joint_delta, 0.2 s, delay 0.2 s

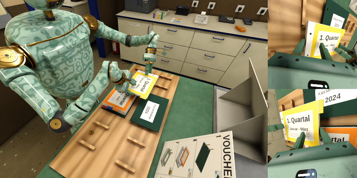R joints 63 16 -56 109 84 -106 100, 492 35 108, 31 46 -83, 16 -89 -43, 52. L joints 54 44 -33 103 115 -109 73, 522 210 109, 16 -50 -85, -8 -87 49, 52. Torso joints 301. Base. Camera 702 -407 609, -29 63 -72, 90 43 2

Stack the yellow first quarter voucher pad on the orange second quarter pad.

R443654525702546491554498 L479459449649441524650498 B500500500
